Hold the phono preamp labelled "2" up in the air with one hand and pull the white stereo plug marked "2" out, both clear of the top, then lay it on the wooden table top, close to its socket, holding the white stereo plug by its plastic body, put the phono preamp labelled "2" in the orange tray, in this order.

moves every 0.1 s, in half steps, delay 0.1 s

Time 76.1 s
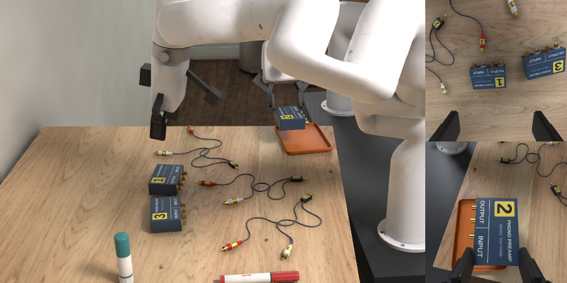C526 R537660625505586450401499488060e594558722 L465642560484599504479500402089e557574490

R526512501502498498500
R512504499
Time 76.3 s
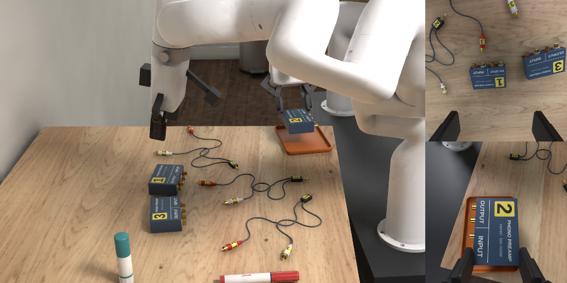C526 R540661625506586450401500487060e594558723 L465642560484599504479500402089e557574490

hold
hold
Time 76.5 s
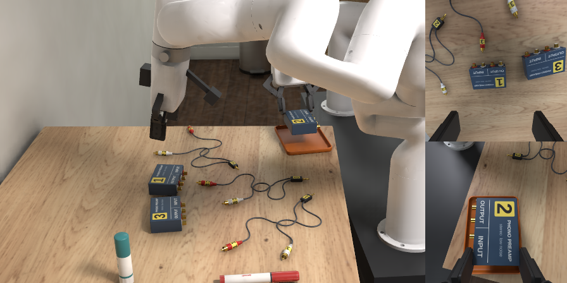C526 R540662625506587450401500487060e594558723 L465642560484599504479500402089e557574490

hold
R500516500502500500500
R500532500
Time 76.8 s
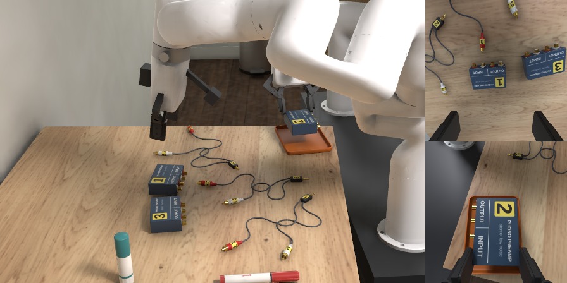C526 R540662625506587450401500487060e593557722 L465642560484599504479500402089e557574490

R502536500504500500500
R500526500502500502500
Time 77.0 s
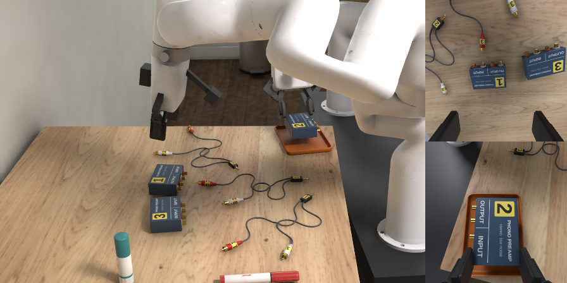C526 R540666625507587452401500487060e589556719 L465642560484599504479500402088e557574490

R500516498
R500512500
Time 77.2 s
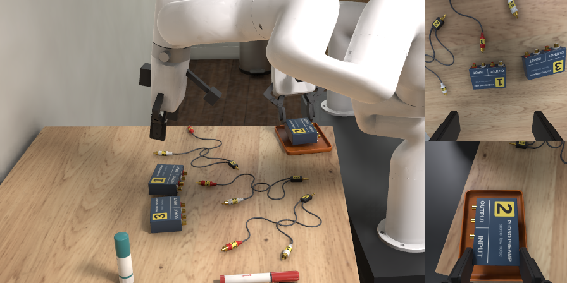C526 R540669625506588453401500487060e588555717 L465642560484599504479500402088e557574490

hold
hold
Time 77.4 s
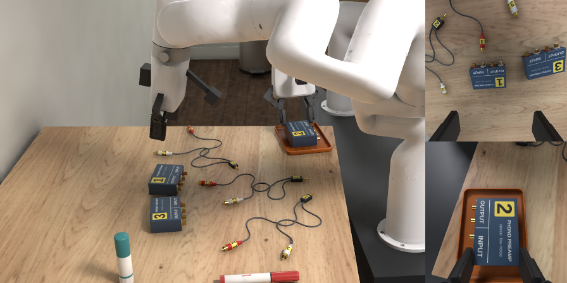C526 R540669625506588452401500487060e587555717 L465642560484599504479500402088e557574490

R500500500
hold
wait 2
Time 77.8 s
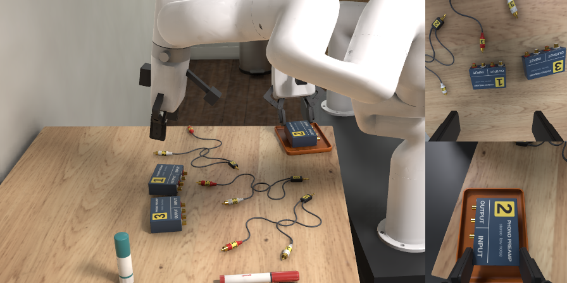C526 R540669625506588453401500487060e587555717 L465642560484599504479500402088e557574490

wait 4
R500500500500500500515
hold
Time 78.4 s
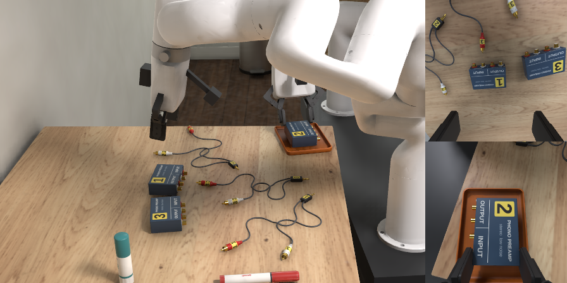C526 R540669625506588453401500487063e587555717 L465642560484599504479500402088e557574490

hold
hold
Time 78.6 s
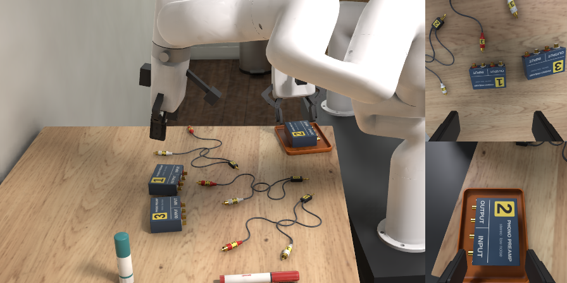C526 R540669625506588453401500487075e587555717 L465642560484599504479500402088e557574490

R500500500500500500514
R500492504
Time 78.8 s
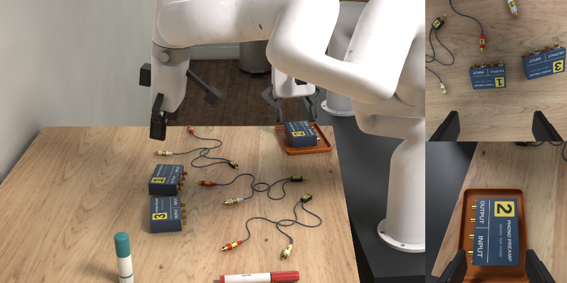C526 R540669625506588453401500487082e587555717 L465642560484599504479500402088e557574490

R501480510
R498454518
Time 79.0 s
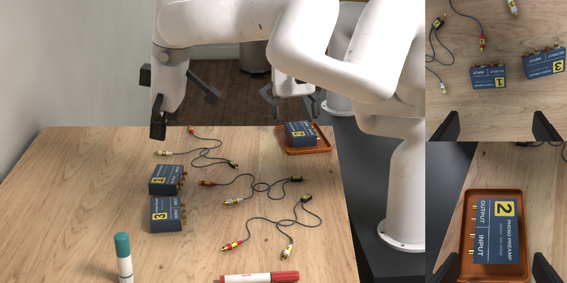C526 R540667626506588453401500487089e590556719 L465642560484599504479500402089e557574490

R495424529
R494408535
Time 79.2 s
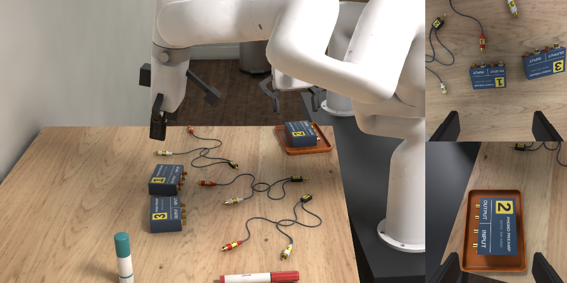C526 R540660628506588452401500487089e599560726 L465642560484599504479500402089e557574490

R494414537
R495434529
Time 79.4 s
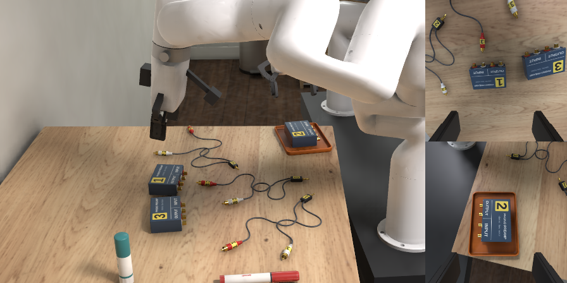C526 R540651632505588452401499487089e608566731 L465642560484599504479500402088e557574490

R496454519
R499476508
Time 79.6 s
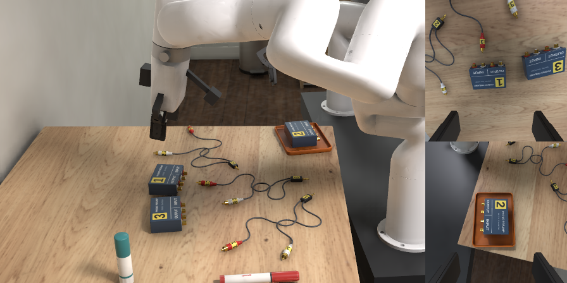C526 R539646634506588452401499487089e612569733 L465642560484599504479500402088e557574490

hold
R500498500
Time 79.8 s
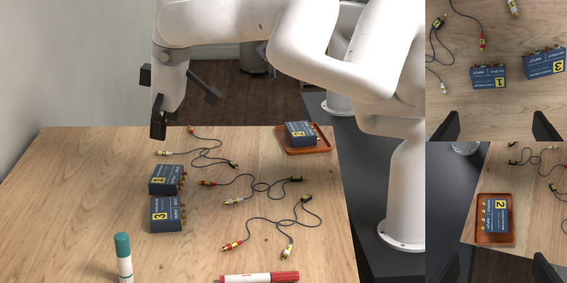C526 R539645635506588452401500487089e613569733 L465642560484599504479500402088e557574490

hold
hold
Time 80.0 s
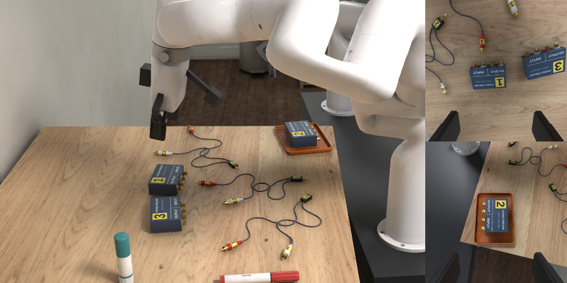C526 R539645635506588453401500487089e613569733 L465642560484599504479500402088e557574490

hold
hold
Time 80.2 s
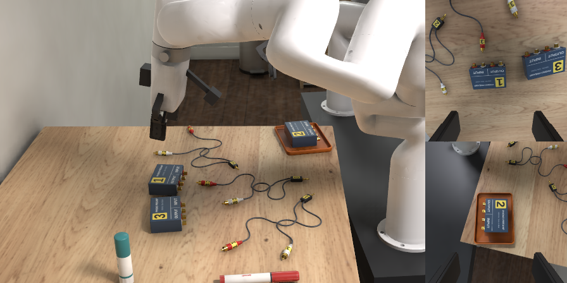C526 R539645635506588453401500487089e613569733 L465642560484599504479500402088e557574490

hold
hold
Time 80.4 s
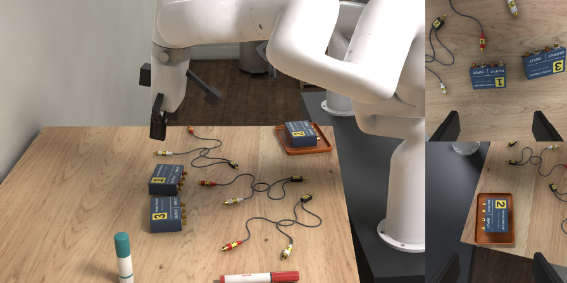C526 R539645635506588453401500487089e613569733 L465642560484599504479500402088e557574490

hold
hold
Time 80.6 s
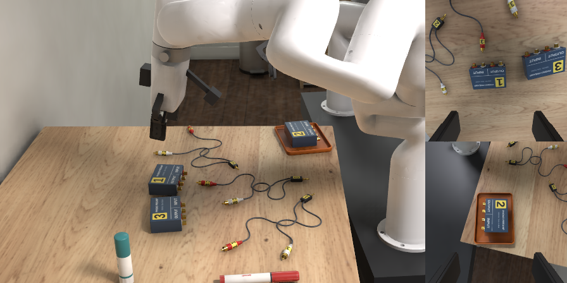C526 R539645635506588453401500487089e613569733 L465642560484599504479500402088e557574490

done
